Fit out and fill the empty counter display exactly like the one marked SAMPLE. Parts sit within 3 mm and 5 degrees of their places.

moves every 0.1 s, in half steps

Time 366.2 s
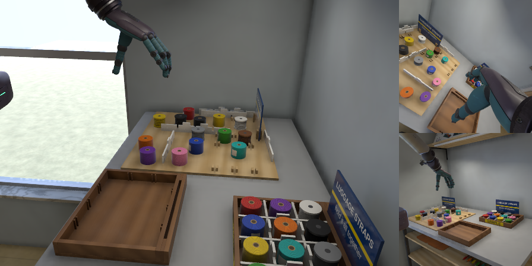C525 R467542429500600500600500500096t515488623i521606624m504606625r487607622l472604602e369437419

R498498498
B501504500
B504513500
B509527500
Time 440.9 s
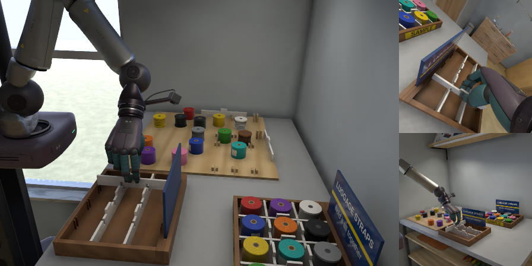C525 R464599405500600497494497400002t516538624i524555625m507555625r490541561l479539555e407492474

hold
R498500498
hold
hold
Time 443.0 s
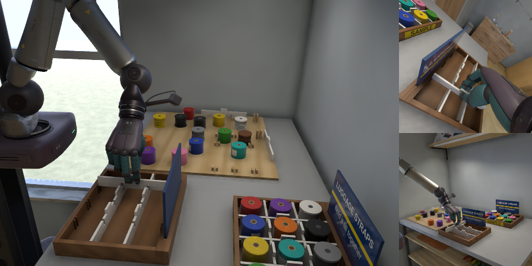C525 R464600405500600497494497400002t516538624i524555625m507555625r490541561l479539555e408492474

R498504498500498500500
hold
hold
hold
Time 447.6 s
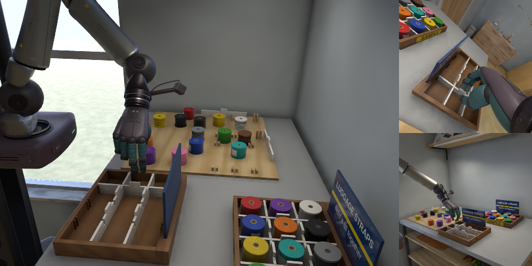C525 R469593411499600496500496400015t515532624i524562625m507562625r490541566l479539559e404491475

R561458597502462500500
R561466597502454500500
R563472593502452500500
R567478589502450500500
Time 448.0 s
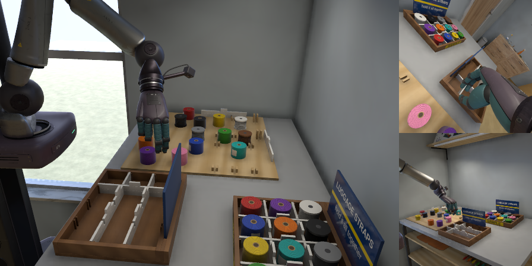C525 R479588426499600497523497403015t515532624i524562625m507562625r490541566l479539559e399489476

R573482585502450498500
R577484581502450498500
R581490577502450498500
R587494571502450500500
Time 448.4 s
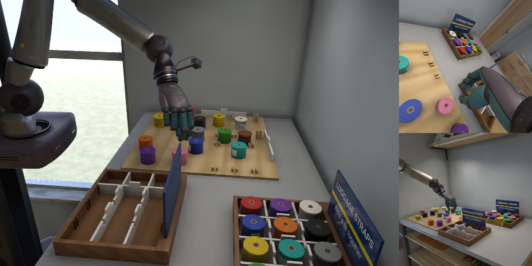C525 R492586439500600498548498412015t515532624i524562625m507562625r490541566l479539559e400490477

R591498565502450500500
R593502561502450500500
R595504557502450500500
R597506555502450498500
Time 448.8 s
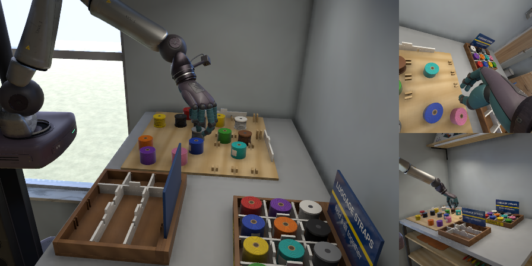C525 R507586448500600499570499428015t515532624i524562625m507562625r490541566l479539559e407492477

R599510551502450498500
R601512549502450498500
R601512547502450500500
R601512547502450500500
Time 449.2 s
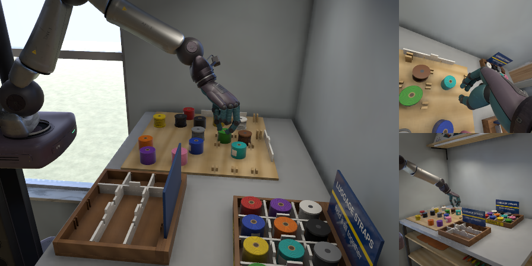C525 R523588456500600499586500449015t515532624i524562625m507562625r490541566l479539559e416497473

R601512547502450500500
R601512547502450498500
R603512547500450498500
R601514547500452498500
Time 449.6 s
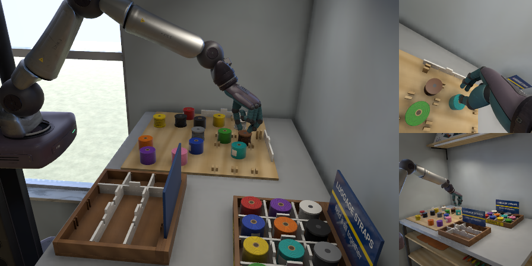C525 R539591463500600499597500474015t515532624i524562625m507562625r490541566l479539559e428504467

R597516545502458500500
R589518541502466500500
R576520535502476500500
R560522527
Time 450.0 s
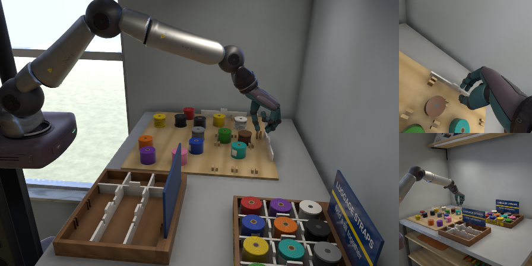C525 R553594469499600500600501492015t515532624i524562625m507562625r490541566l479539559e439516462

R544524519500492498500
R528520514
hold
hold
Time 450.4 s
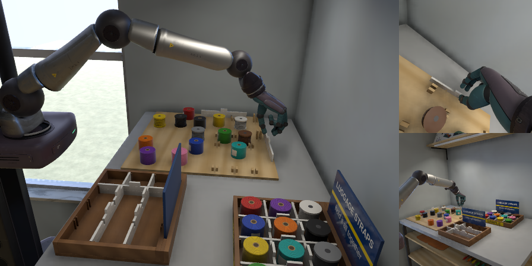C525 R558597471500600500600500494015t515532624i524562625m507562625r490541566l479539559e444522462

hold
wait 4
R500506500
R500514500
R500524502
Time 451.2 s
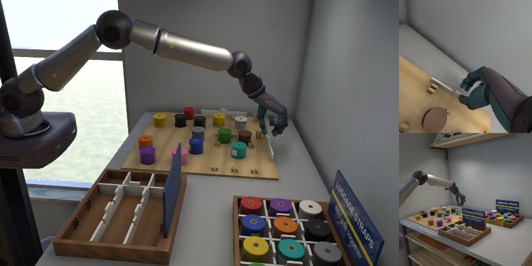C525 R558598471500600500600500494015t515532624i524562625m507562625r490541566l479539559e445523462

R498530500
R498532500e510514494
R498532500
R498526498
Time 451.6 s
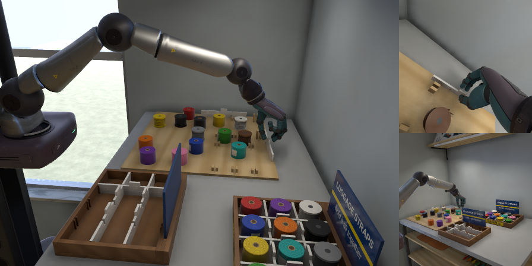C525 R558603472500600500600500494015t515532624i524562625m507562625r490541566l479539559e446525462

R498520500
hold
hold
hold
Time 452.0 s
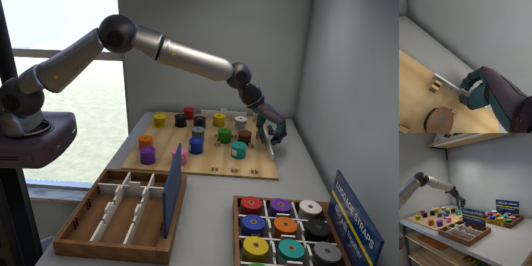C525 R558605472500600500600500494015t515532624i524562625m507562625r490541566l479539559e446526462

R498500498
hold
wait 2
Rt500505500i500495500m500495500
hold
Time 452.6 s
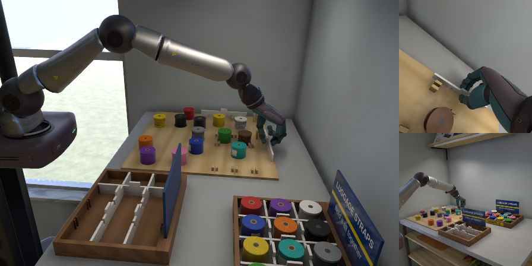C525 R558606472500600500600500494010t515534625i524559626m507559626r490541566l479539559e446526462

Rt500505500i500494500m500495500
Rt500505500i500494500m500494500
Rt500505500i500494500m500494500
Rt500502499i499498499m500499499
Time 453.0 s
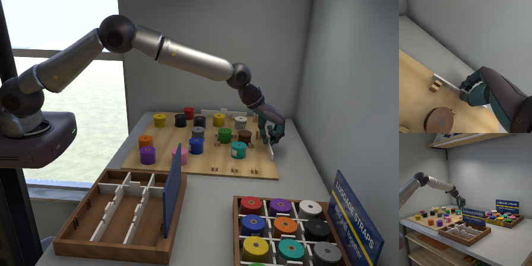C525 R558605472500600500600500494002t515537625i525554626m507554626r490541566l479539559e446526462

Rt501506497i499498498m499499498r500500499l500500499
Ri499499499r500500497l500501498
Rt501507498i499496499m500496499l500500497
Rr499500497l500500498
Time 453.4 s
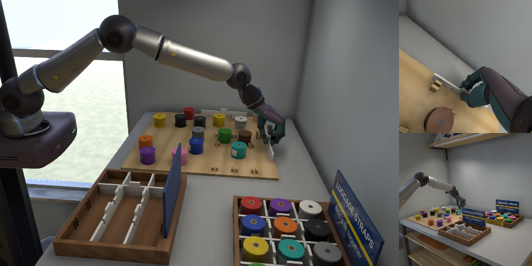C525 R558606472500600500600500494001t515538624i524554626m507555626r490541563l479539557e446526462

Rm500496499l500501498
hold
hold
R498480500
R498460500
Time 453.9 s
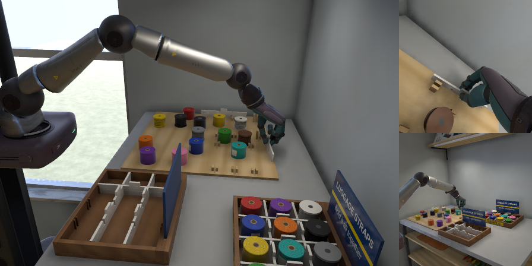C525 R558605472500600500600500494001t515538624i524554626m507554626r490541561l478540555e446526462

R498432500
R494410496
R478394486502504500500
R454390473500508500500
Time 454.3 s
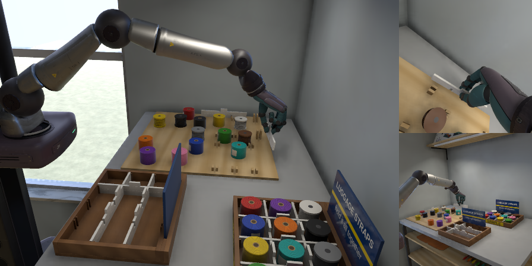C525 R558594472500600500600500494001t515538624i524554626m507554626r490541561l478540555e444521461

R423408455500518500500
R397432439500526500500
R381460432500538500500
R375478426500544500500
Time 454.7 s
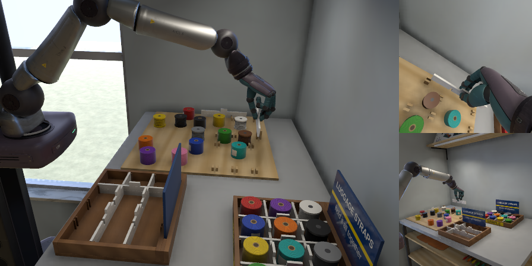C525 R544582464500600500598500482001t515538624i524554626m507554626r490541561l478540555e431507461

R373490428500550502500
R373496426500552502500
R375498428500552502500
R375500428500552500500
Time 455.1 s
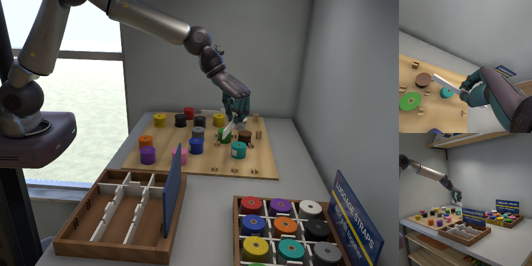C525 R525580454500600500590500457001t515538624i524554626m507554626r490541561l478540555e416496466

R375500428500552500500
R375500428500552500500
R375500428500552502500
R375500428500552502500
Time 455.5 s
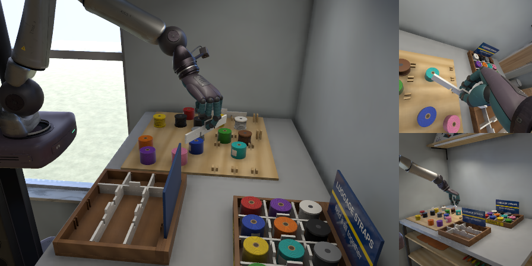C525 R506581443501600500575500434001t515538624i524554626m507554626r490541561l478540555e404490470

R375502428500552502500
R375502428500552502500
R375502428500552502500
R377500428500552500500
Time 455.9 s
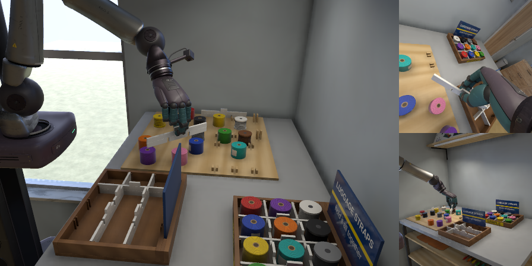C525 R486581432500600501554500416001t515538624i524554626m507554626r490541561l478540555e393486470

R379502424498552500500
R383504420498552500500
R391510410500552502500
R403516399500552502500
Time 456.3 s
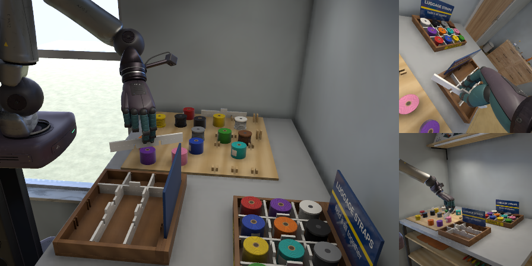C525 R468582420501600500528500404001t515538624i524554626m507554626r490541561l478540555e384485468

R430528389500550502500
R460536383500548502500
R492542384500540502500e598522495
R512544392500532500500e608528486
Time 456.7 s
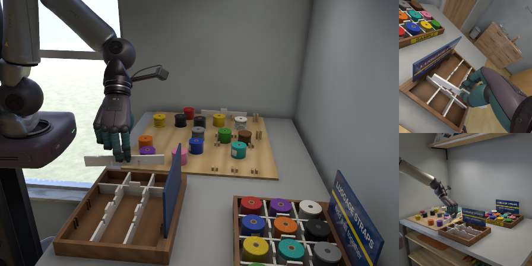C525 R459586403500600501503501400001t515538624i524554626m507554626r490541561l478540555e391486467

R521546410498522500500
R521546428
R515544452
R508540472
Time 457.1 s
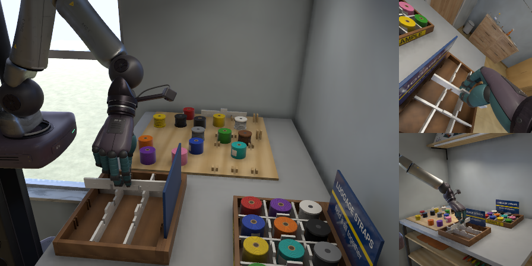C525 R462594391499600500493500400001t515538624i524554626m507554626r490541561l478540555e406491464

R504528486500502498500
hold
R498504498
hold
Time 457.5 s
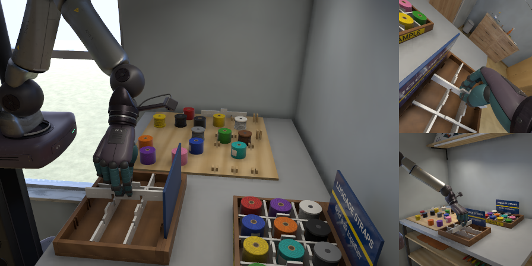C525 R463597389500600500492500400001t515538624i524554626m507554626r490541561l478540555e409492463

hold
hold
Rt500506499i500497499m499496498r500501499l501499500
Rt500504499i500498499m500497498
Rm500497499
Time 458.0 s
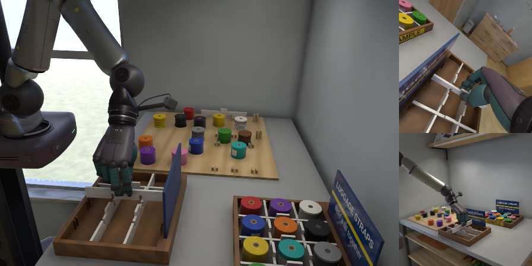C525 R463597389500600500492500400002t515537625i524554626m507554625r490541561l479540555e409492464

hold
Rl501499500
hold
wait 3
R500502498498502504500
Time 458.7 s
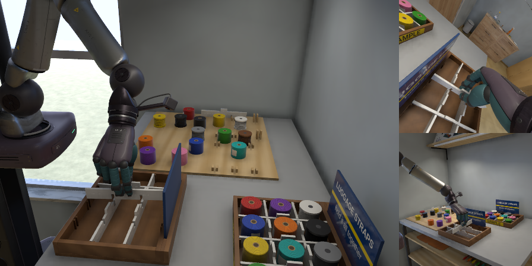C525 R463597389500600500492500400002t515537625i524554625m507554626r490541561l479539555e409492464

R500506498494504508500
R500508498
R498508500
R498506500
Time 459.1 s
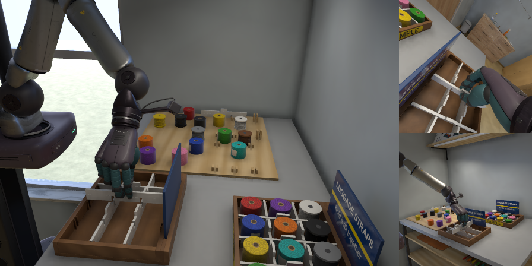C525 R463598389497600498490497401002t515537625i524554625m507554626r490541561l479539555e412493464

R498506500
R498508500
R498510500
hold
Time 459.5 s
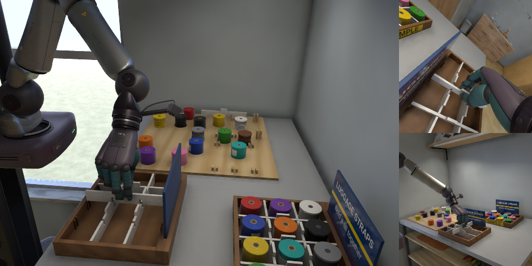C525 R463600389497600498490497401002t515537625i524554625m507554626r490541561l479539555e413494464

hold
hold
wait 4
R498498498502500500500
R500496498
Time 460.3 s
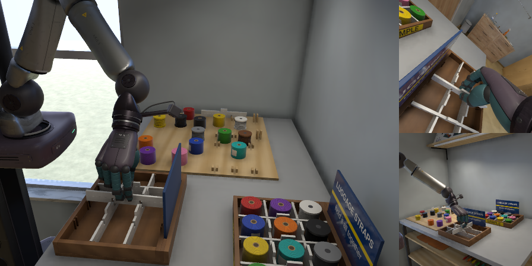C525 R463600389497600498490497400002t515537625i524554625m507554626r490541561l479539555e413494464

hold
R500498500
R498502500
hold
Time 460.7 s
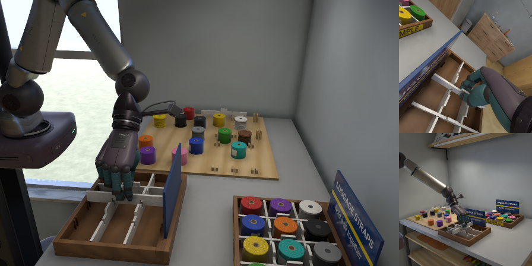C525 R463600389497600498490498400002t515537625i524554625m507554626r490541561l479539555e413494464

R498504500
R498502502500502500500
R498504502
hold
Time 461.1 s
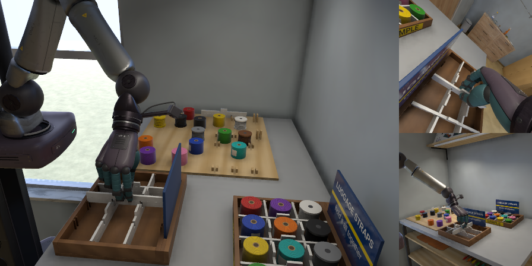C525 R463601389496600498490498401002t515537625i524554625m507554626r490541561l479539555e413494464

R498502500
R498502498500498500500
hold
hold
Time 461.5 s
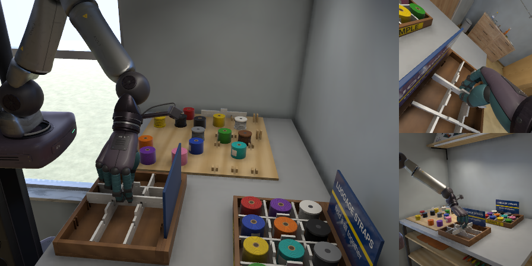C525 R463601389496600498490498401002t515537625i524554625m507554626r490541561l479539555e414495464

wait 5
R498500500
R498502500498500500500
R498504500
R498508500
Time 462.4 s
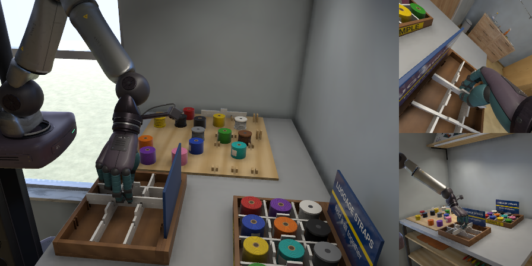C525 R463602389496600498491497400002t515537625i524554625m507554626r490541561l479539555e414495464

R498508500
hold
hold
hold
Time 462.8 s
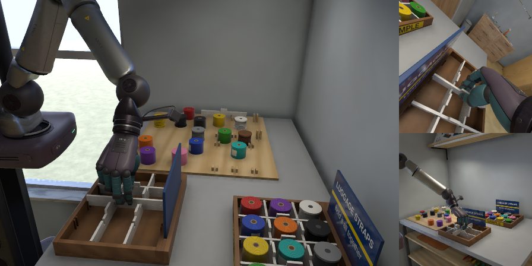C525 R463603389496600497490497400002t515537625i524554625m507554626r490541561l479539555e415495464

R498500500
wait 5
R498506500
R498514500
R498516500
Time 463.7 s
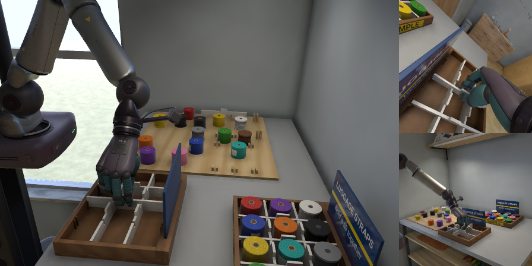C525 R463604389496600498491497400002t515537625i524554625m507554626r490541561l479539555e416496465

R498514500
hold
hold
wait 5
Rt500502499i500499499m500499499
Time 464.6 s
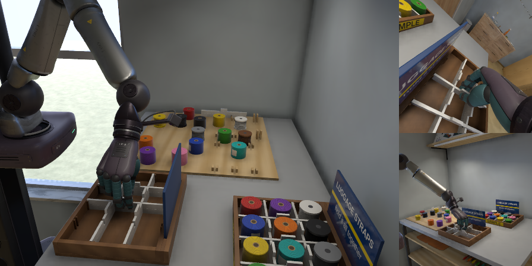C525 R463605389496600498491497400002t515537625i524554625m507554626r490541561l479539555e417496465

Rt501500500i500499500m500499500
Rt500498500i500502500m500502500
Rt500496500i500504500m500505500
Rt500494500i500508500m500509500r500500501l500500501
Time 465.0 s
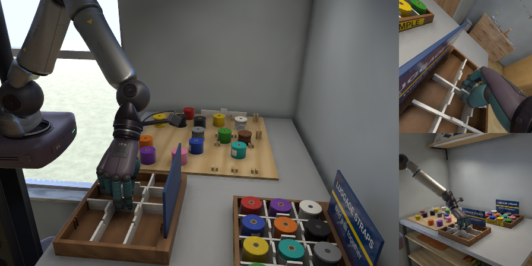C525 R463605389496600498491497400006t515535625i524556625m507556626r490541561l479539555e417496465

Rt500496500i500506500m500506500r500500502l500500502
Rt500499500l500500503
Rr500500502
R498490498r500500502
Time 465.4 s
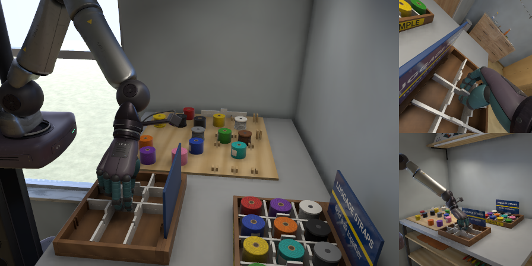C525 R463605389496600498491497400015t515532625i524561625m507562626r490541563l479539558e417496465

R498474498i499500500r500500502l500500501
R500450502
R502428508r500499501
R510422534500494500500r500499501
